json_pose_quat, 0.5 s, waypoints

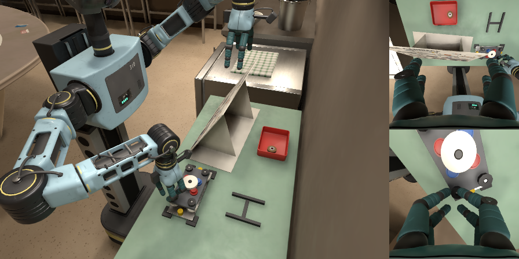R 379 -242 81, -2 -3 -100, 91 -42 0, 10, tips 18 -13 131, 19 14 131, -19 14 131, -19 -15 131. L 491 88 401, 0 0 -100, 0 -100 0, 112, tips 19 66 131, 19 -66 131, -19 -66 131, -19 66 131. Base. Camera 640 -609 729, -30 68 -67, 93 37 -5
{"right": {"position": [0.379, -0.242, 0.081], "rotation": [0.008, 0.842, 0.539, -0.016], "gripper": 0.010, "thumb": [0.018, -0.013, 0.131], "index": [0.019, 0.014, 0.131], "middle": [-0.019, 0.014, 0.131], "ring": [-0.019, -0.015, 0.131]}, "left": {"position": [0.491, 0.088, 0.401], "rotation": [0.001, -1.000, 0.000, 0.001], "gripper": 0.112, "thumb": [0.019, 0.066, 0.131], "index": [0.019, -0.066, 0.131], "middle": [-0.019, -0.066, 0.131], "ring": [-0.019, 0.066, 0.131]}, "base": [0.000, 0.000, 0.000]}

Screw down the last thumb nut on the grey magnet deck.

{"right": {"position": [0.388, -0.237, 0.080], "rotation": [0.002, 0.348, 0.938, 0.000], "gripper": 0.008, "thumb": [0.018, -0.012, 0.131], "index": [0.019, 0.012, 0.131], "middle": [-0.019, 0.012, 0.131], "ring": [-0.019, -0.013, 0.131]}, "left": {"position": [0.491, 0.087, 0.402]}}
